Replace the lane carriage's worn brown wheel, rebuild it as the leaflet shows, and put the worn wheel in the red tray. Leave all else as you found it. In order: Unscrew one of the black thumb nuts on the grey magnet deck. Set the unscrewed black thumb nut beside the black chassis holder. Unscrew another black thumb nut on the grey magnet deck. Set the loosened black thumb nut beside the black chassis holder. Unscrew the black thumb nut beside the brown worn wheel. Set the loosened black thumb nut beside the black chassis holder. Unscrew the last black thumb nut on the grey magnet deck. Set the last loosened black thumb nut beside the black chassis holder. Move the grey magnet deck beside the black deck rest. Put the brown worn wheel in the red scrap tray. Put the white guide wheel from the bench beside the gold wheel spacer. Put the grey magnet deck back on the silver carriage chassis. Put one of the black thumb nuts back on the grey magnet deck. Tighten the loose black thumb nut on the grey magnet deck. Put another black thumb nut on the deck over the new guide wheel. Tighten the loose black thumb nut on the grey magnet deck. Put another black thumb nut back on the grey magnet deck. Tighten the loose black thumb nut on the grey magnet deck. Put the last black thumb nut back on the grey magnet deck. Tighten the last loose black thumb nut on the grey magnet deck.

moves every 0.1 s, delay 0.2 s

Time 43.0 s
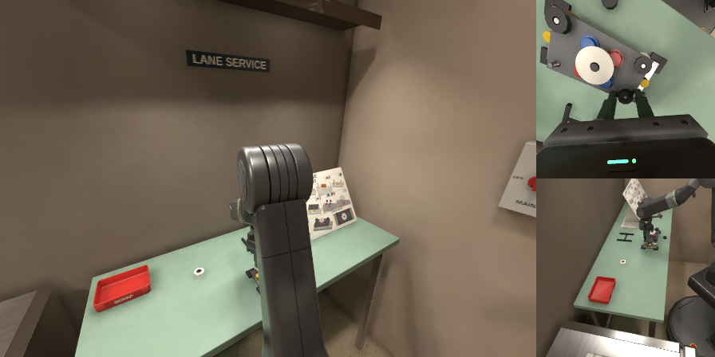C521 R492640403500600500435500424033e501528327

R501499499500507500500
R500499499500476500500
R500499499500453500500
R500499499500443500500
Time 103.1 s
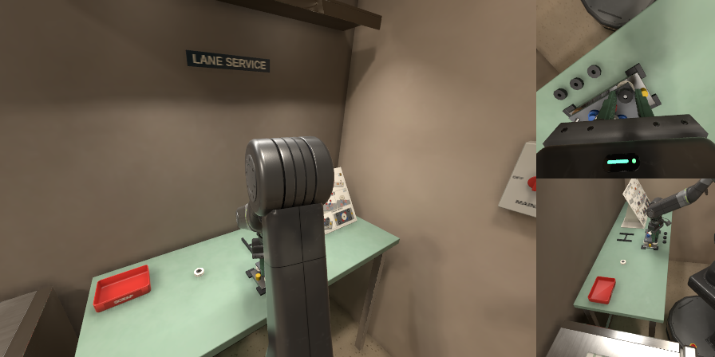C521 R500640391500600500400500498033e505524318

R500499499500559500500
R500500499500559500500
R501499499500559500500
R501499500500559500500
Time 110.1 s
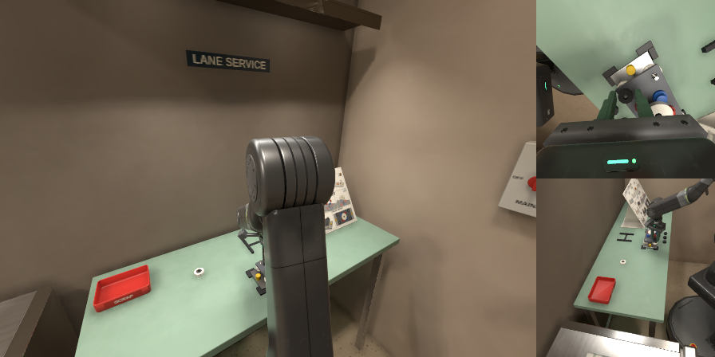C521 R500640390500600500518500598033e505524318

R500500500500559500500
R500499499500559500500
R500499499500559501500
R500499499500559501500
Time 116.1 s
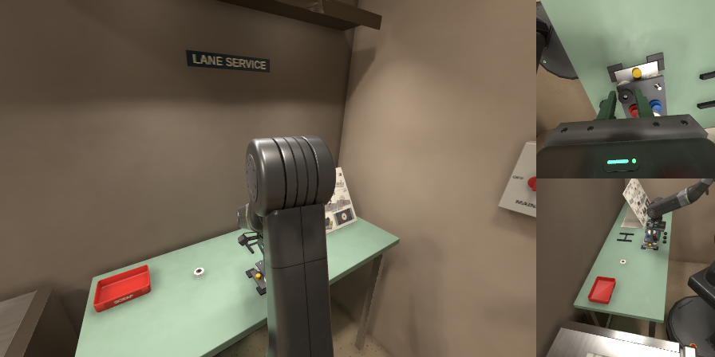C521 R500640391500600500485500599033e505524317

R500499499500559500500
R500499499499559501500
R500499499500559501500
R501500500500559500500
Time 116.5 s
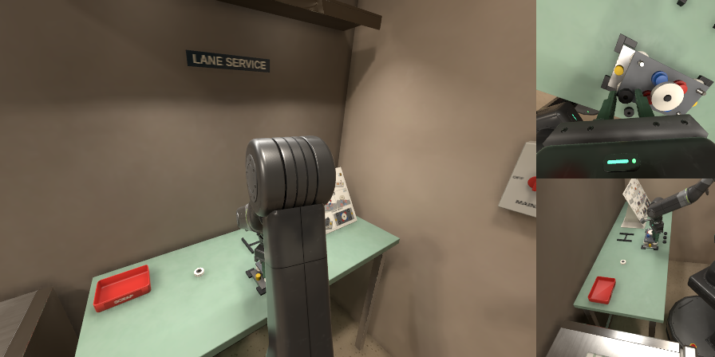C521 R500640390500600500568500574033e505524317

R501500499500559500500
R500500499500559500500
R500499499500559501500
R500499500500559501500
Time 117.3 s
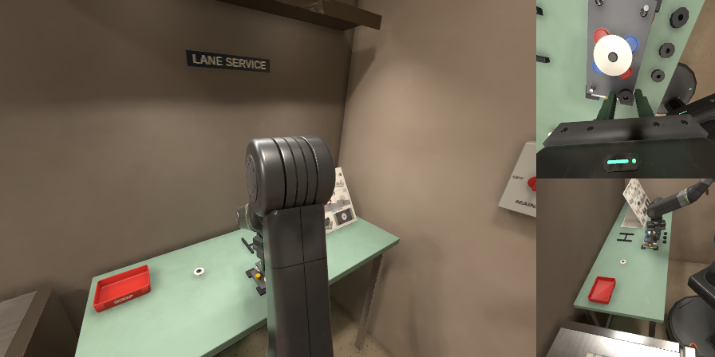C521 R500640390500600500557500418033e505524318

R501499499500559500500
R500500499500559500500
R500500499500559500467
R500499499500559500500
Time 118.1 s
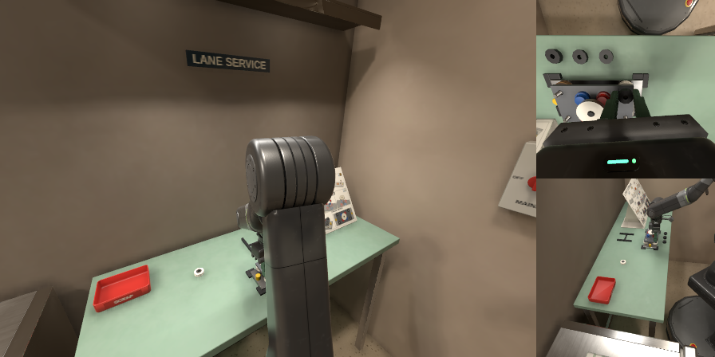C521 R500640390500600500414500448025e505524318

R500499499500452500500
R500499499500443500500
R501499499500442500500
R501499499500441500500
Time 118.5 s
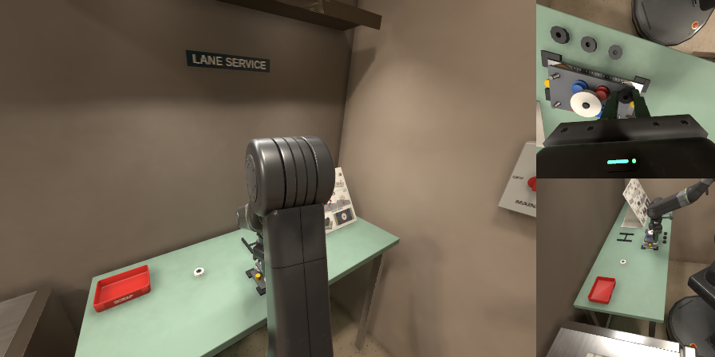C521 R500640390500600500457500410025e505524318

R501499499500441500500
R501499499501441500500
R500499499501441500500
R500499499500441500500
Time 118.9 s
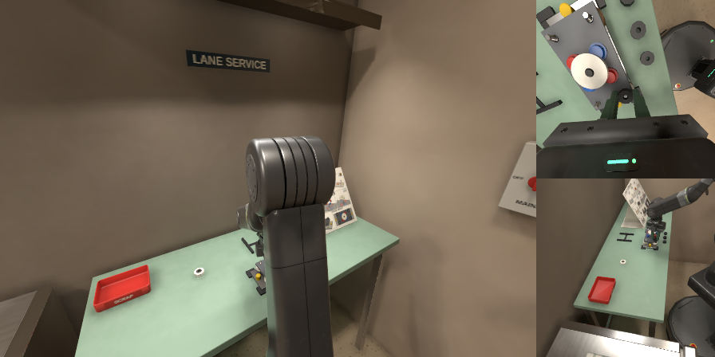C521 R500640390500600500543500410025e505524317

R500499499500441500500
R501499499501441500500
R501499500500442500500
R500499500500442500500
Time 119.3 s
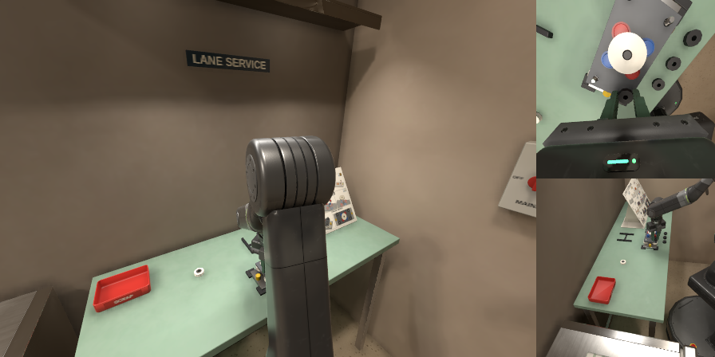C521 R500640390500600500597500477025e505524317

R500499499501441500500
R500499499501441500500
R500499499500441500500
R500499499500441500500
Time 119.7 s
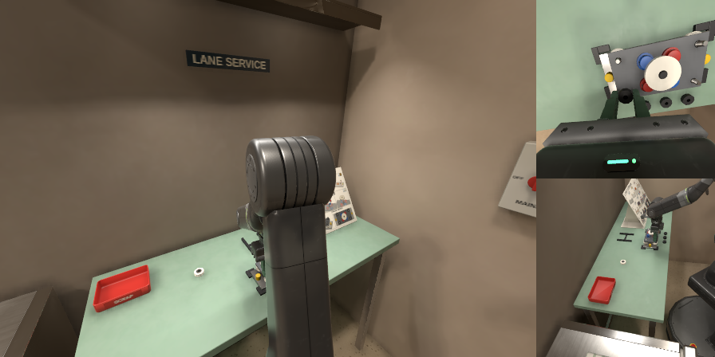C521 R500640390500600500579500561025e505524317

R500499499501441500500
R500499499501441500500
R500499499501441500500
R500499499501441500500
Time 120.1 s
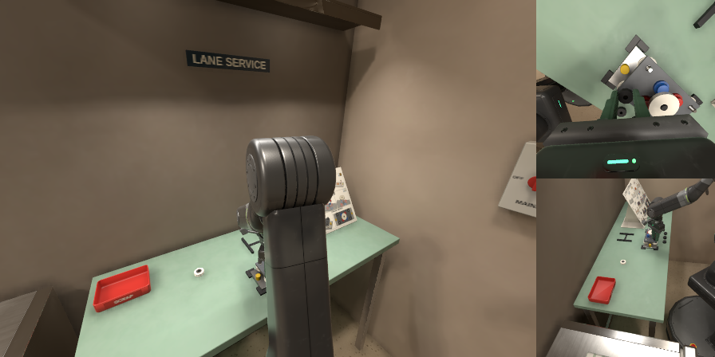C521 R500640390500600500502500600025e505524317

R500499499501442500500
R500499499501442500500
R500499499501441500500
R500499499501441500500
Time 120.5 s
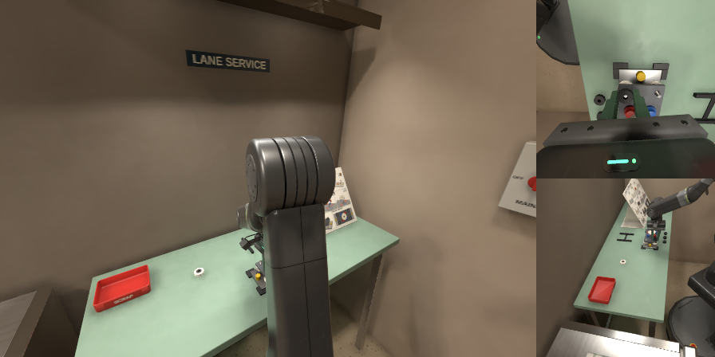C521 R500640390500600500424500565025e505524317

R500499499500445500510
R500499499500465500508
R500499499500486500500
hold
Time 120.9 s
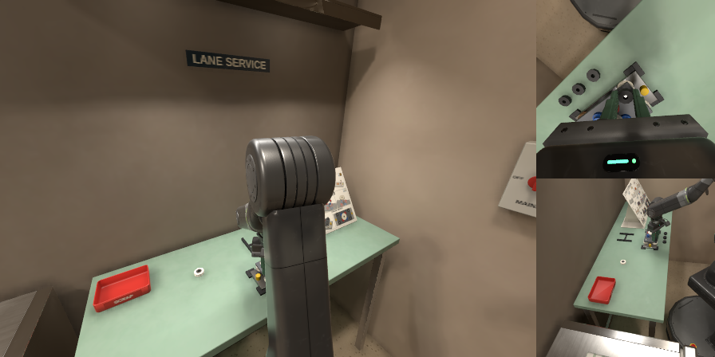C521 R500639390500600500400500496025e505524317

hold
hold
hold
hold
hold
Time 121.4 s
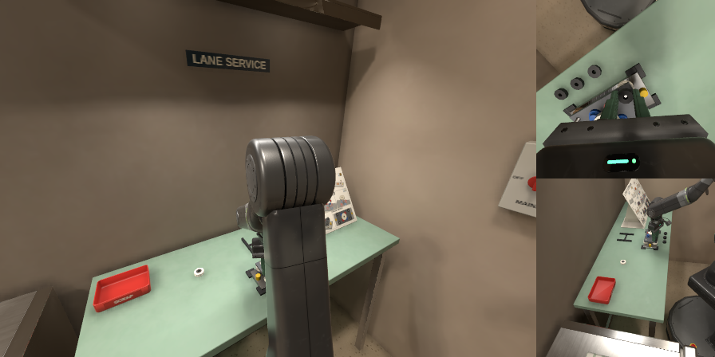C521 R500639390500600500400500493025e505524317

hold
hold
R501500500501525501500
R501500500501549501500
R501499499500558500500
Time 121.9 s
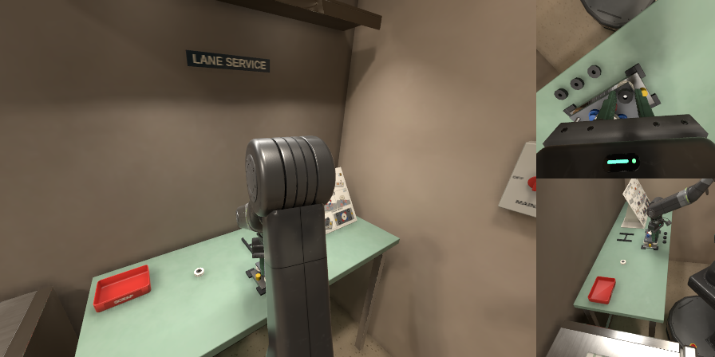C521 R500639390500600500400500498033e505524317

R500499499499559500500
R500499499500559500500
R501500499500559500500
R501500499500559501500
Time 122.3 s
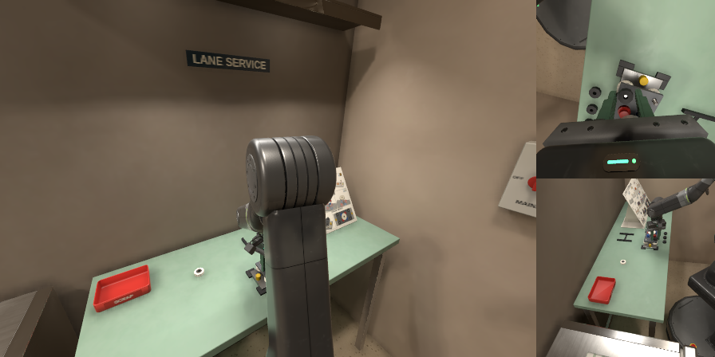C521 R500639391500600500434500575033e505524317

R500500500500558501500
R500499500500558500500
R500499499499559500500
R501499499500559501500
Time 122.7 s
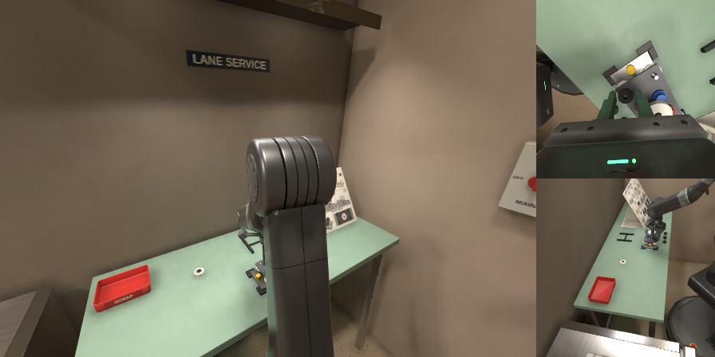C521 R500639391500600501517499599033e505524317

R501500499500559500500
R501500499500559500500
R500499500500559501500
R500499499500559501500
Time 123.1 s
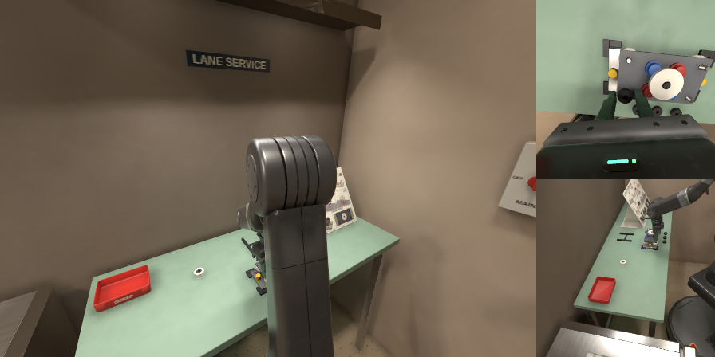C521 R500639390500600500588500548033e505524317

R500499499499558501467
R501500499499558500500
R501500500500555500500
R500500499500533500500
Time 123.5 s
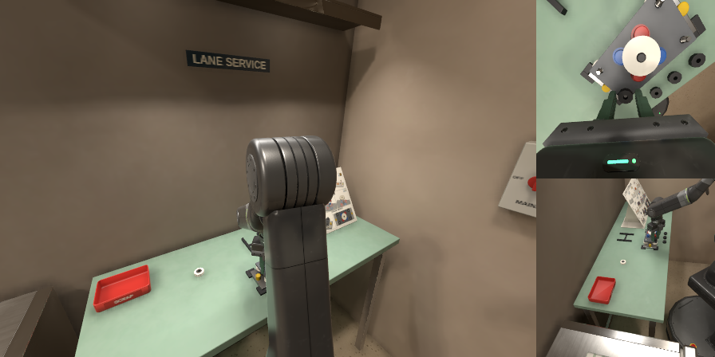C521 R500639390499600500593501462033e505524317

R500499499500506500500
R500499499501476500500
R500499499501453500500
R500499499500443500500
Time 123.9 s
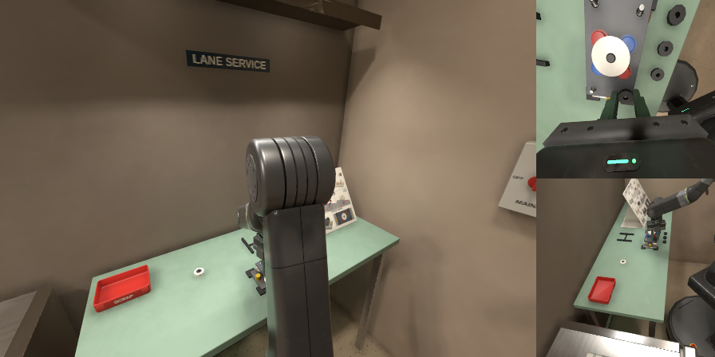C521 R500639391500600500575500434025e505524317

R500499499500442500500
R501499499500442500500
R501499499500441500500
R501499499500441500500
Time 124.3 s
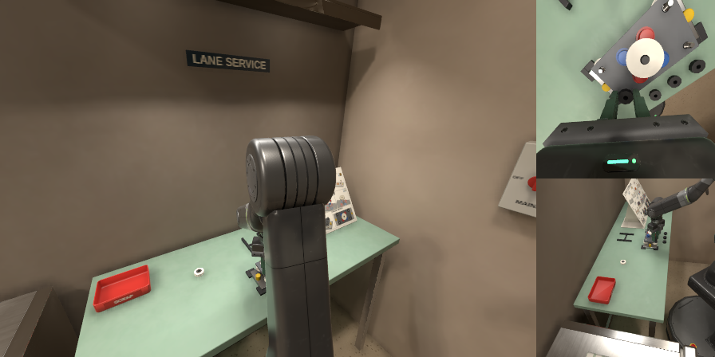C521 R500639391500600500599500513025e505524317

R501499499501441499500
R501499499501441499500
R501499499500442500500
R501499499501442500500
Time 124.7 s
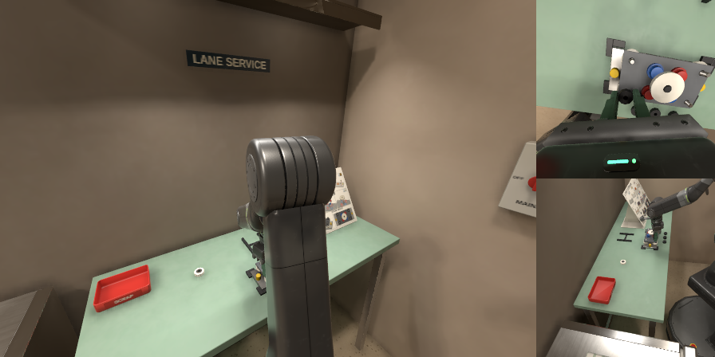C521 R500639390499600500552500585025e505524317

R502499499501441499500
R502499500501441499500
R502499500501442500500
R501499500501442500500
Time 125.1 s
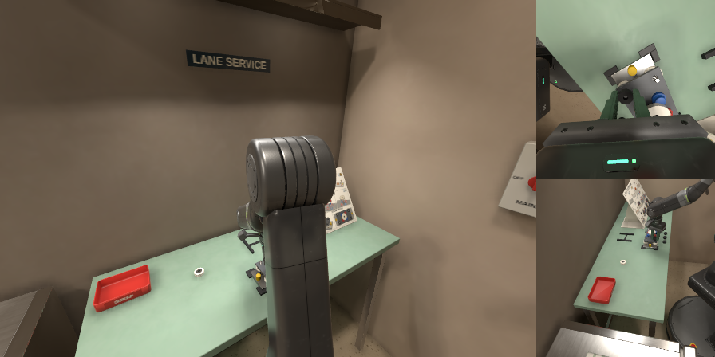C521 R500639390500600500467500594025e505524317

R501499500501441499500
R501499500501441499500
R501499500501446500500
R501497500501466500500
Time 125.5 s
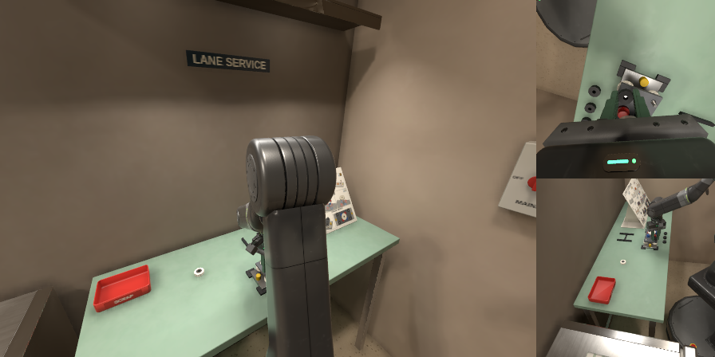C521 R500639390500600500406500534025e505524317

R501496500500488500500
hold
hold
hold
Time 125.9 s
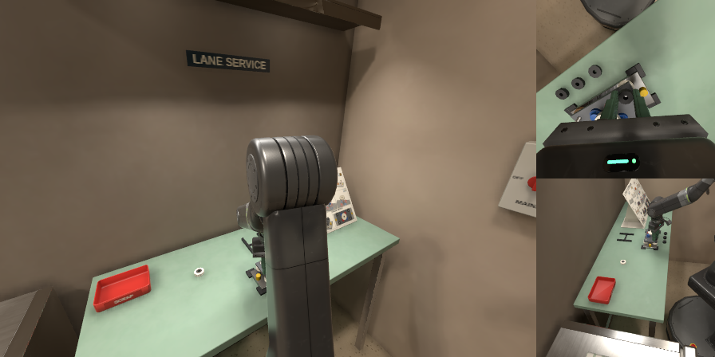C521 R500638390500600500400500493025e505524317

R500495500501511500500
R500490500501524500500
R501485498500538500500
R503483494499549501500
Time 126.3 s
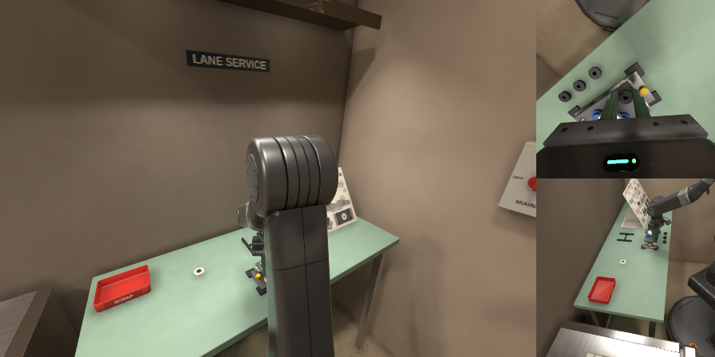C521 R500636391500600501401500511025e506523315

R506488485500553501500
R509494476500553500500
R510499471499553500500
R510502472499553500500
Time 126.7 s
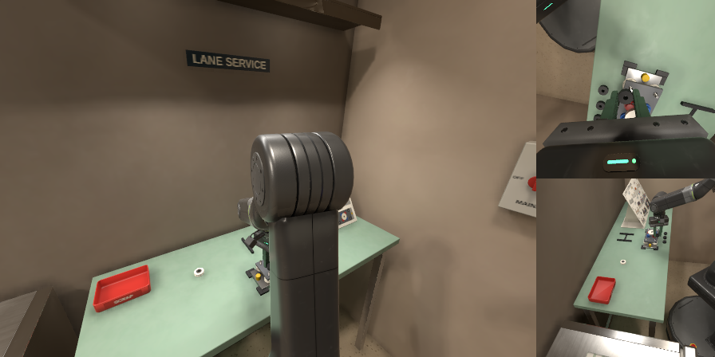C521 R503632385499600501436499577025e508521308

R507511480499554500500
R504520489500554500500
R502527495500553500500
R501528498500552500500
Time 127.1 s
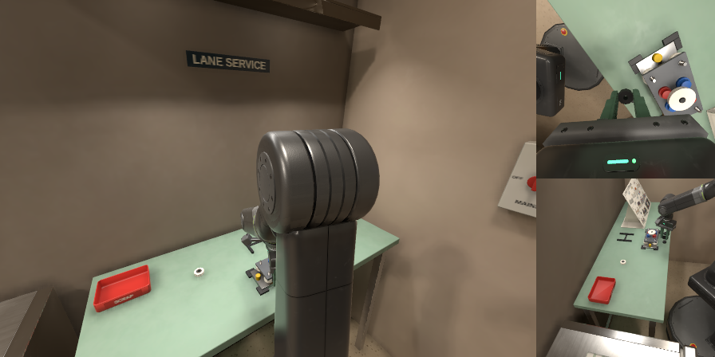C521 R505636376500600500512500599025e509520304

R500528500499548501500
R500525500500541501500
R500518499500526500500
R500510499500511500511
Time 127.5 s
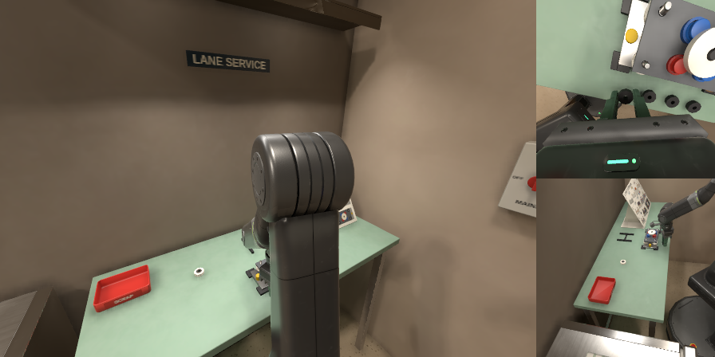C521 R506649376499600500574500567025e507522313

hold
hold
hold
hold
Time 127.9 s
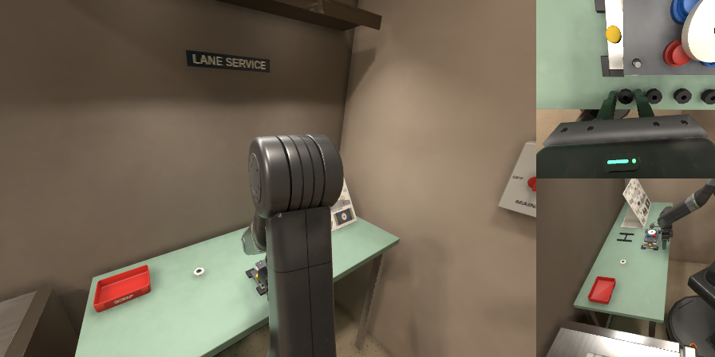C521 R506651376500600500580500559036e506523315

hold
R500490499500505500500
R500478499500512500540
R501465500500524500540
R501458502500536500540
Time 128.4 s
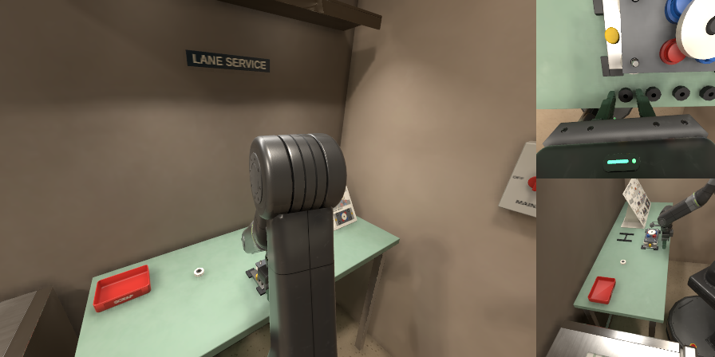C521 R505647375500600500585500552036e507522311

R502465511500542500540
R503477522500545500540
R505490533499546500530
R506497539500546501500
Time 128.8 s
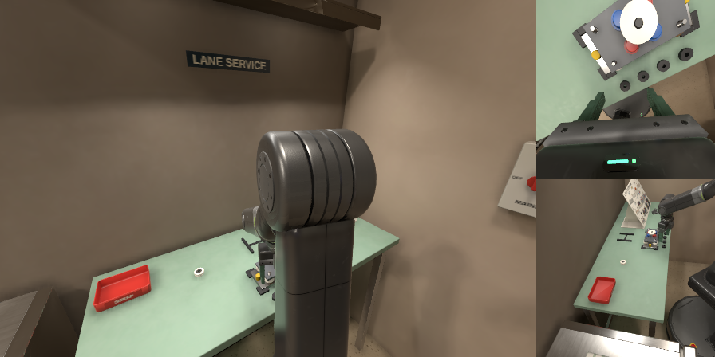C521 R506632381500600501600500494095e510520305

R506500541500547500500
R505501539500545500500
R505507533500537500500
R504514524501528500500
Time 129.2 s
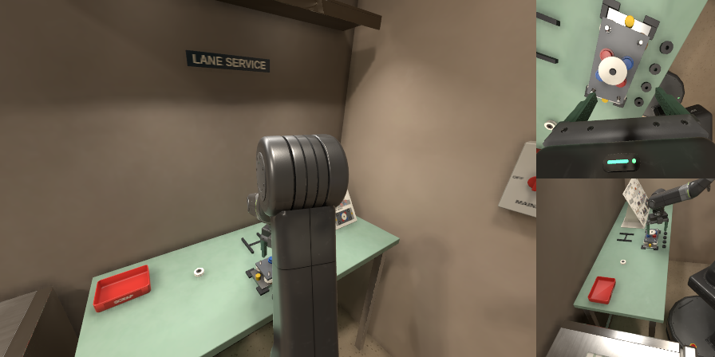C521 R509632398500600500573500431106e508524319

R502523513501516500500
R501528504
R500523499
R500513498501500500460
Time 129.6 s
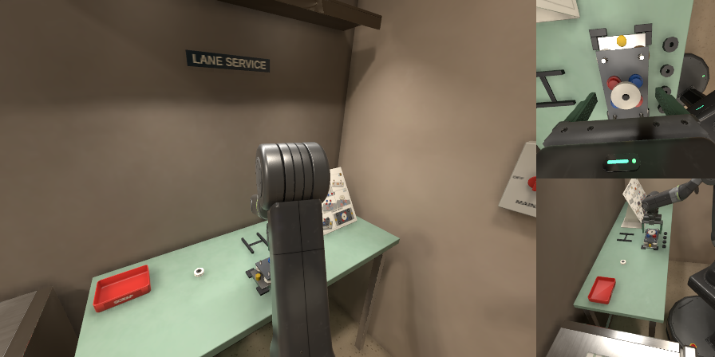C521 R510641405500600500552500414106e507529330

R500505499500500500460
R500501499500499500460
hold
R500498499500500500460
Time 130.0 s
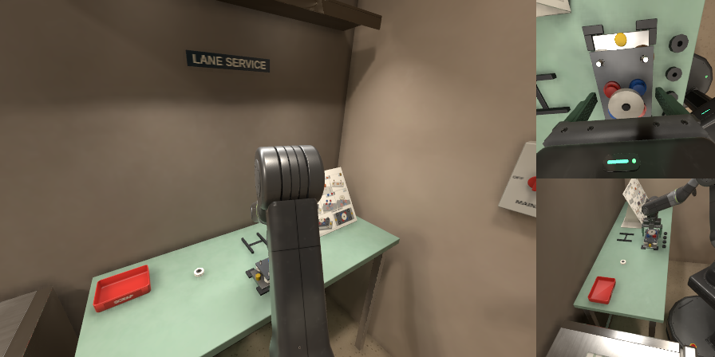C521 R510645405500600500552500415102e506530332

R500499499500500500490
R501499499500500500490
R501499499500500500490
hold
hold
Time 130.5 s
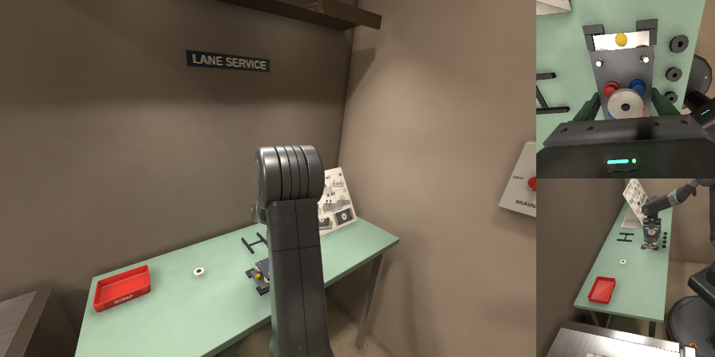C521 R510645405500600500552500415087e507530331

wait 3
R500493499
R500486499
R500478500
R498474503
R491478514
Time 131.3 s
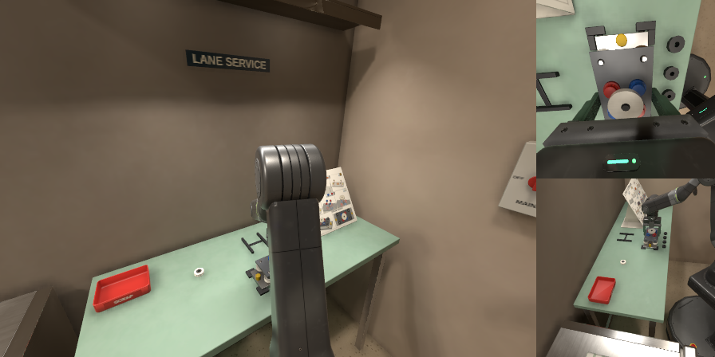C521 R510639403500600500552500415087e507527327

R483487527
R477495538
R474497543
R473498545
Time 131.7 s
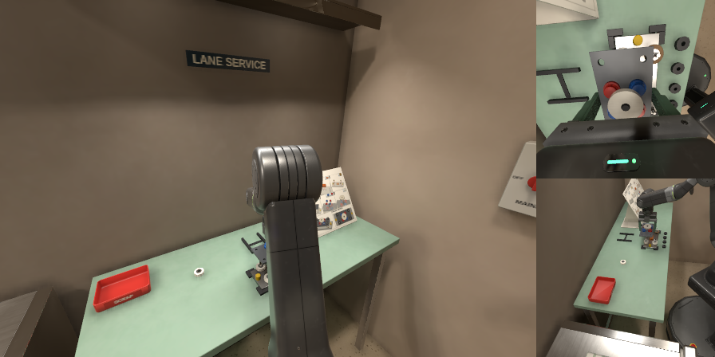C521 R503634416500600500552499415087e504531335

R473498544501501501500
R473499544
R475502541
R481514530
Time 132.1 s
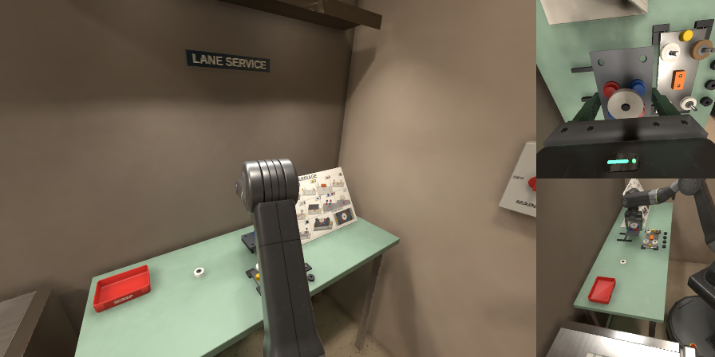C521 R491632434500600500551500414087e498541348

R489525518
R496530508
R499530501
R501521498
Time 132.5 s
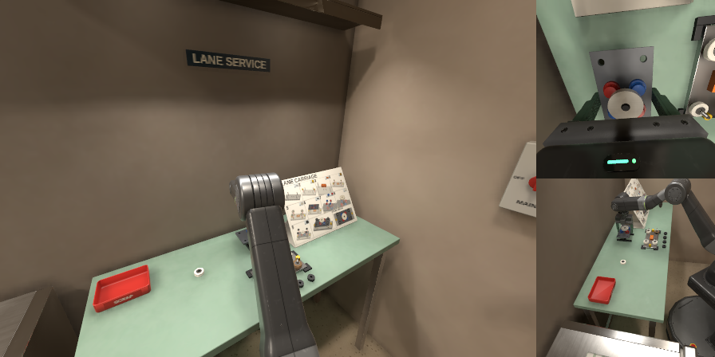C521 R485644446500600500552500414087e494552359

R501511499500500500519
R501503499
hold
hold
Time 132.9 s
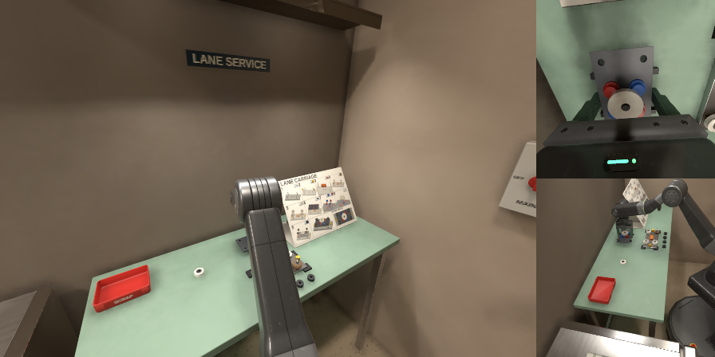C521 R485650446500600500552500414087e493555361

hold
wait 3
R501489499
R501478499501500500460
R501466499501500500460
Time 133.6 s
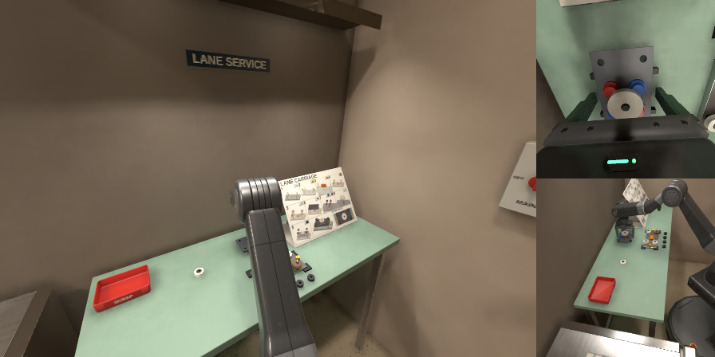C521 R485650446500600500552500414106e493554360

R502460497500498500460
R510465489500489500460
R520477481500479500470
R529488473500470500500
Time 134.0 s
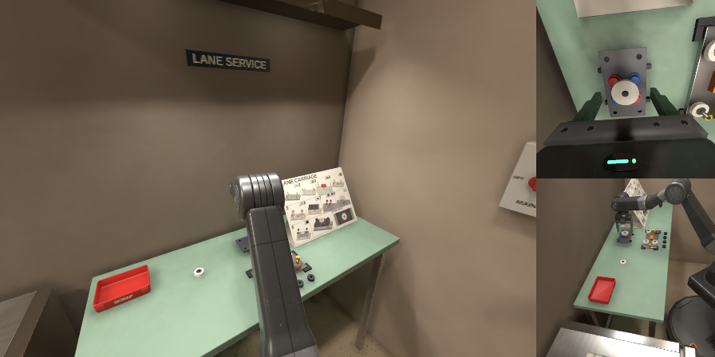C521 R486636445500600501554501416067e495548355

R534496467500463500500
R537499464500460499500
R538499464500460499500
R538499464500460499500
